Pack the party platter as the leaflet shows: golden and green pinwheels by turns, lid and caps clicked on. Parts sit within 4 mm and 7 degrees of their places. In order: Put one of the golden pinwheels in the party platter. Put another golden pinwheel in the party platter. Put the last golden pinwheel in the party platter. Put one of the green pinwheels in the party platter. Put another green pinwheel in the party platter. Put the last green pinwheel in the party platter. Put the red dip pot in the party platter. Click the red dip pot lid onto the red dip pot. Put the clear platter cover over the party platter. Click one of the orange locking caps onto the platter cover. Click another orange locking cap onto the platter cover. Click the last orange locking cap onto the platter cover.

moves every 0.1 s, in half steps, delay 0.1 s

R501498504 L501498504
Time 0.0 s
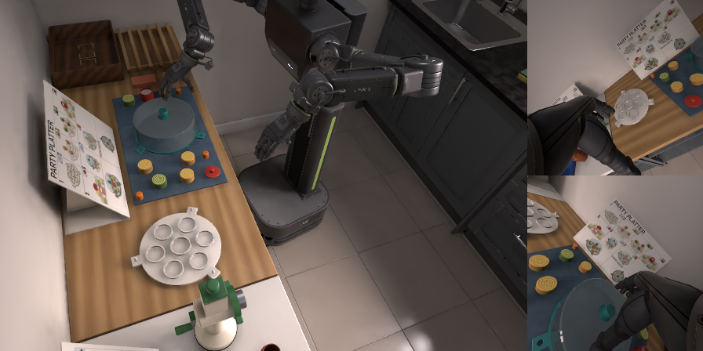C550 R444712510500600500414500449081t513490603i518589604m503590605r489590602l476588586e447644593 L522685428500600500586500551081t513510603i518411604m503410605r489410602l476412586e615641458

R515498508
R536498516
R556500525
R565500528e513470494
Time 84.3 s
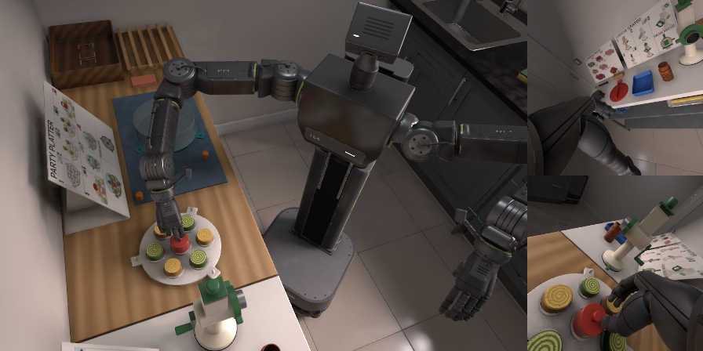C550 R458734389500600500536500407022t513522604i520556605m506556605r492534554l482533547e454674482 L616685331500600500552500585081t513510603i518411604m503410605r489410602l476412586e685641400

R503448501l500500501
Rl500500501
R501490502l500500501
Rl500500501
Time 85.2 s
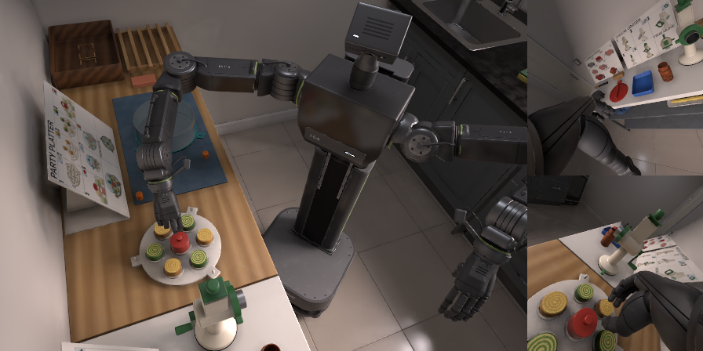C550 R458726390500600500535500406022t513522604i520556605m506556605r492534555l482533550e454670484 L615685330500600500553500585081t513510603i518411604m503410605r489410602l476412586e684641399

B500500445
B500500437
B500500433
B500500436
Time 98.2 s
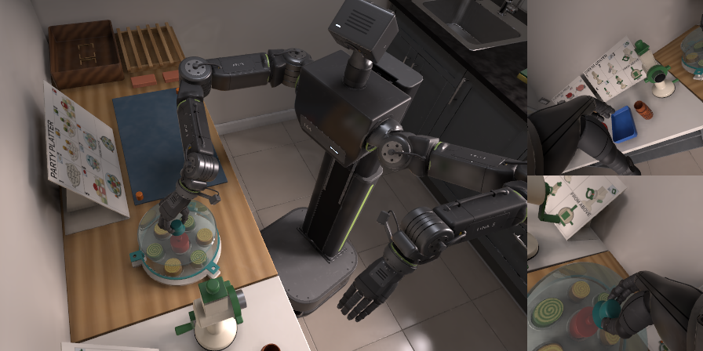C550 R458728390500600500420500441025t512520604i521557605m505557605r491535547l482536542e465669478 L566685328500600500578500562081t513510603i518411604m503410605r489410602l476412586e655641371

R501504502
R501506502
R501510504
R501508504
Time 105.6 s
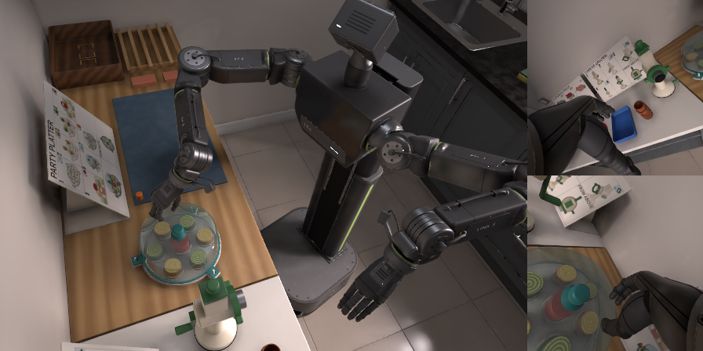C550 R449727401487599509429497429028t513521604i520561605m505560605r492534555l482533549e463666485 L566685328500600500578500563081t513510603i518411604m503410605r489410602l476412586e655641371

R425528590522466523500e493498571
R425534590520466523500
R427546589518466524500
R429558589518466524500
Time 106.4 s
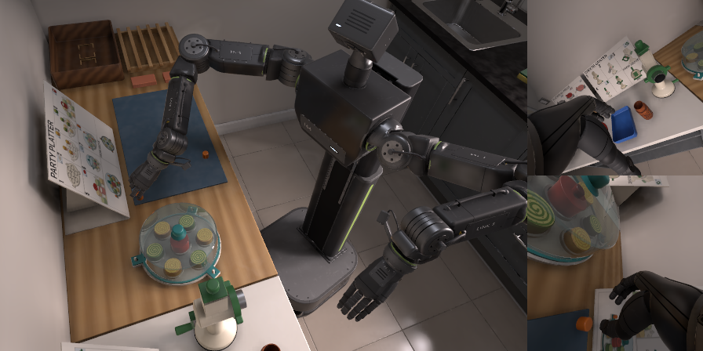C550 R423743429455588518462500408032t513517604i520562605m505562605r492534556l482533550e462671509 L566685329500600500578500562081t513510603i518411604m503410605r489410602l476412586e655641371

R480526529
R490512516501496504500
hold
hold
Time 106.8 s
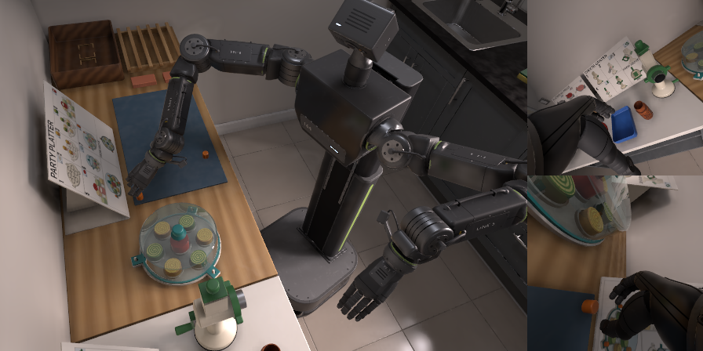C550 R419747434450585517468500405032t513517604i520562605m505562605r492534556l482533550e462673513 L566685329500600500578500562081t513510603i518411604m503410605r489410602l476412586e655641370

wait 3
R502498499
R503498497
hold
hold
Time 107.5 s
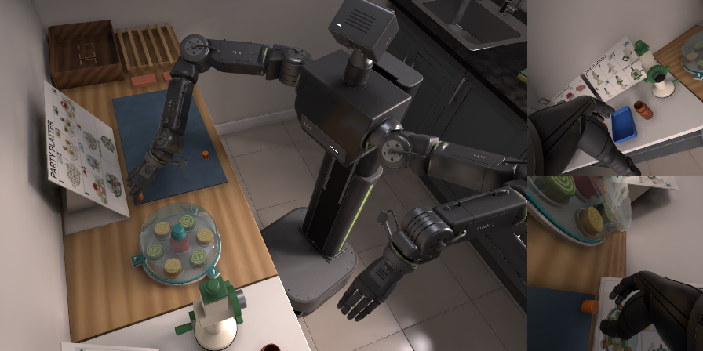C550 R419747434450585517467500405032t513517604i520562605m505562605r492534556l482533550e462673513 L566685329500600500578500562081t513510603i518411604m503410605r489410602l476412586e655641370

hold
hold
R499512504
R499526504
R499538504
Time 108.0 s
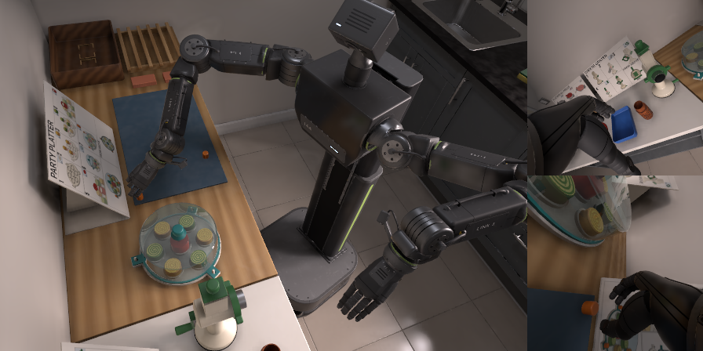C550 R419748433450585517467500405032t513517604i520562605m505562605r492534556l482533550e462673512 L566685329500600500578500562081t513510603i518411604m503410605r489410602l476412586e655641370

R501538504t500502500i500498500m500498500
R501534504t500504500i500496500m500496500
R501526502t500504500m500496500
R501514502t500504500i500496500m500496500
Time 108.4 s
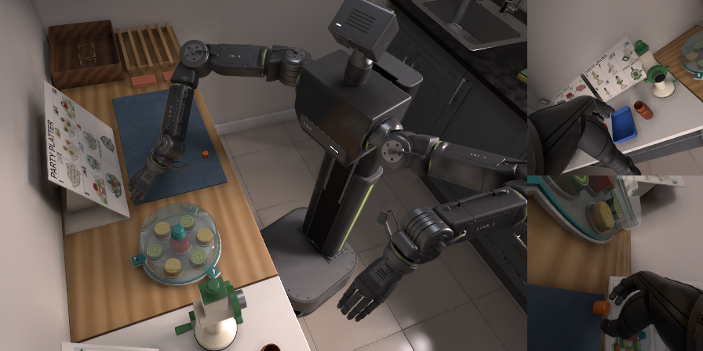C550 R419754434450585517467500405029t513519604i520560605m505560605r492534556l482533550e462677511 L566685329500600500578500562081t513510603i518411604m503410605r489410602l476412586e655641370

R503506501t500503500i500496500m500496500
Rt500503500i500496500m500496500
Rt500503500i500496500m500496500
Rt500503500i500496500m500496500
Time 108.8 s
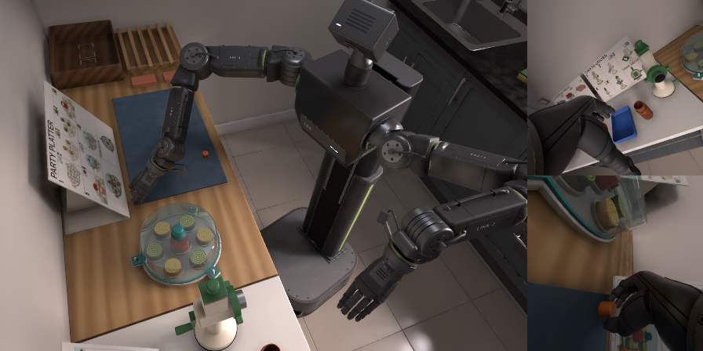C550 R419756434450585517467500405020t513523604i520555605m505555605r492534556l482533550e462679511 L566685329500600500578500562081t513510603i518411604m503410605r489410602l476412586e655641370

Rt500499500i500501500m500495500
Rt500501500i500499500m501500500
R501496502t500507498i500497499m500499499r500500499l500500499
R503478501t501512497i499495499m500497498r500500497l500500498
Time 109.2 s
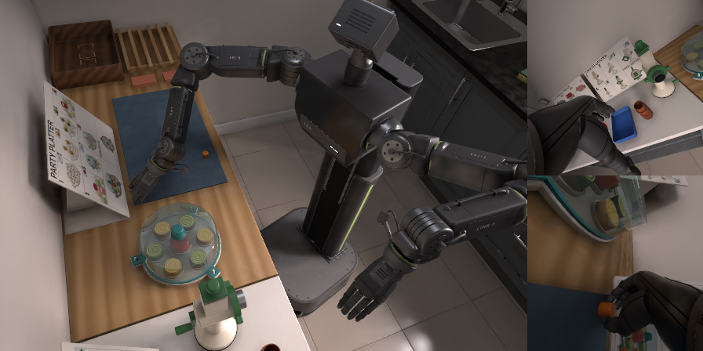C550 R419756434450585517467500405019t513522605i520554605m505552606r492534556l482533550e462679511 L566685329500600500578500562081t513510603i518411604m503410605r489410602l476412586e655641370

R505458496499500496500t501509498i499496499l501500498
R516438485496500489500r500500497l501500498e499458503 Le500500500
R529426472492500480500i499495498l501500498e499448496 Le497500499
R545422457489500470500t501508498r500500498
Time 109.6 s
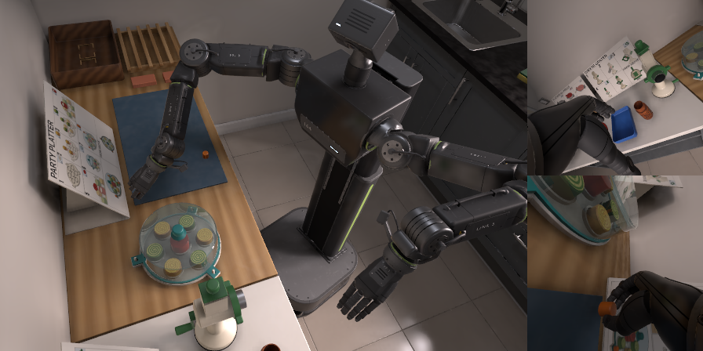C550 R420751433452586517467500405017t513524604i520554605m505552605r492534553l482533548e462675512 L566685329500600500578500562081t513510603i518411604m503410605r489410602l476412586e655641371

R554422446486502462500t501510498m500496499r500500498l500500498
R563422434485502459500t501511497i500494499m500495498r500500498
R570424428485500457500r500500498l500500498
R578432421485500459500t501511497r500500498
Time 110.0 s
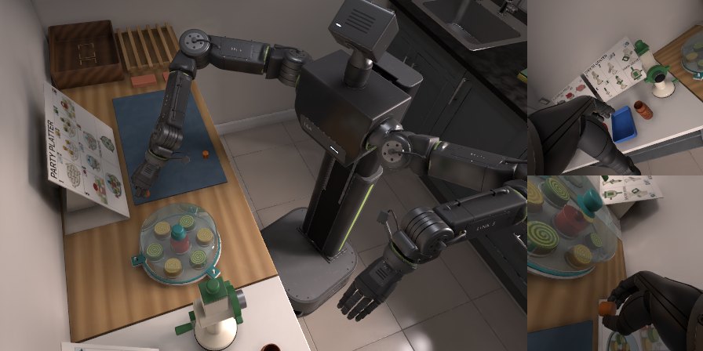C550 R429738424470595511467500406016t513524604i520553605m506552605r492534551l482533546e462666509 L566685329500600500578500562081t513510603i518411604m503410605r489410602l476412586e655641371

R583444416486500462500m499495498r500501498l500501498e500478452
R588456412489502472500e501480435
R591464409492502481500e503482430
R595474408496502493500e508484416
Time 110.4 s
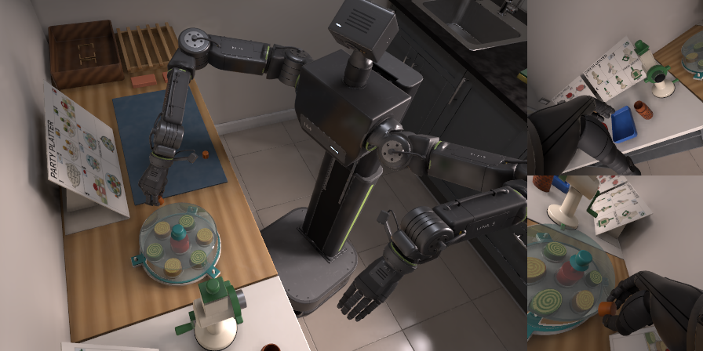C550 R444728409492600503466500406016t513524604i521553605m505552605r492534548l482534544e462662502 L566685329500600500578500562081t513510603i518411604m503410605r489410602l476412586e654641371

R599484407501502504500t502511497r500501499l500501499e514484402
R601492406505502517500e522484389
R599500407511500528500e535486370
R594508412513500536500e548488364
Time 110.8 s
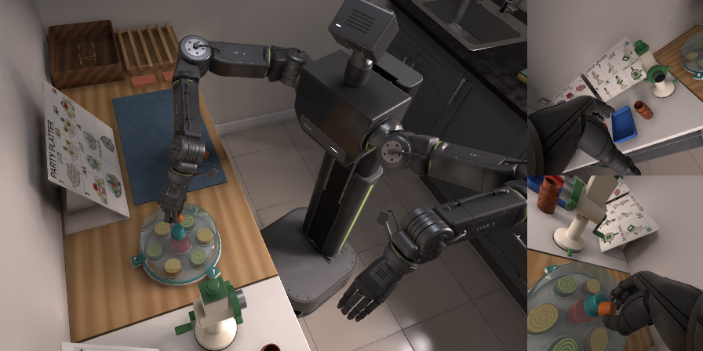C550 R460724393492600504465501406016t513524604i521553605m505552605r492535547l482535543e464659486 L566685328500600500578500563081t513510603i518411604m503410605r489410602l476412586e655641371

R588516418515500541500e560494362
R582524427515502543500e570504367
R576532433515500543500e580514373
R564552443514500538500e578536388
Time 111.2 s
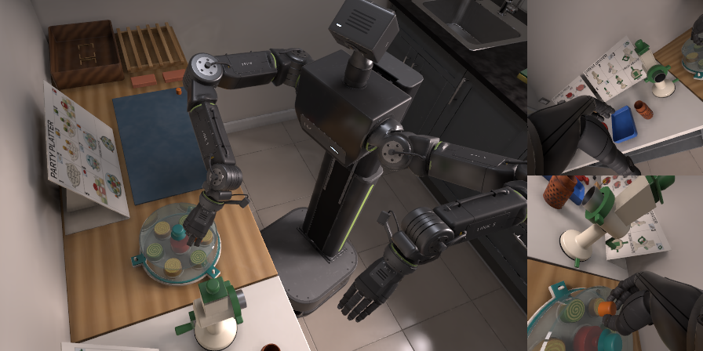C550 R475727378470595512465501407015t513525604i521553605m505551605r492535547l482535543e474657462 L566685328500600500578500563081t513510603i518411604m503410605r489410602l476412586e655640371

R553572454510500532500e565568413
R534584473506500521500e537596449
R516586491e515604481
R503574501i498493498r499501499e504594499
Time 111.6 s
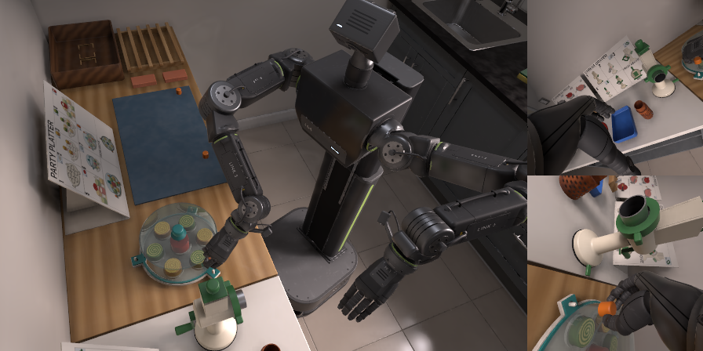C550 R485737369452586519464501407015t513525604i521553605m505551605r492535547l482535543e485667446 L566685328500600500578500562081t513510603i518411604m503410605r489410602l476412586e654641371

R497558505e500576506
R499534504e500550506
R499516504
hold
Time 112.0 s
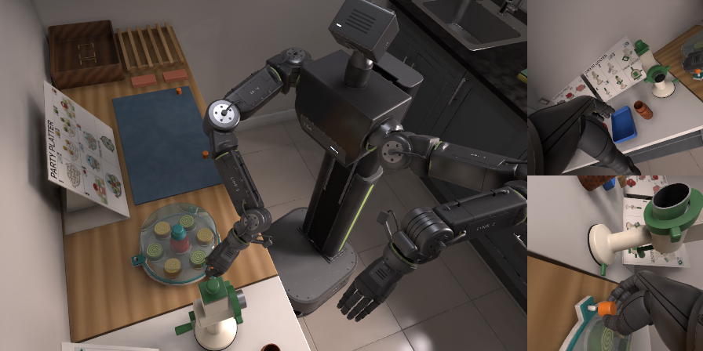C550 R485748369451585520464501407015t513525604i520553605m505551605r491536547l482535543e486681446 L566685329500600500578500562081t513510603i518411604m503410605r489410602l476412586e655641371

hold
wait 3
R499498504
hold
hold
